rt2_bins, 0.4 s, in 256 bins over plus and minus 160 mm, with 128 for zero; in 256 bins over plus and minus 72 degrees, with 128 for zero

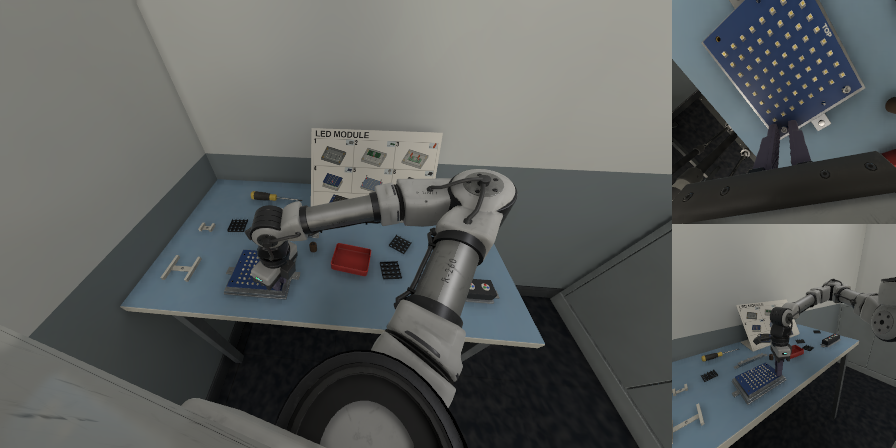R 487 255 41, -1 11 -99, 98 -17 -3, 14. Base. Camera 247 24 580, 66 20 -72, 29 -96 0

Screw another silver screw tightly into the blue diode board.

0 128 128 128 125 120 218 222 128 128 128
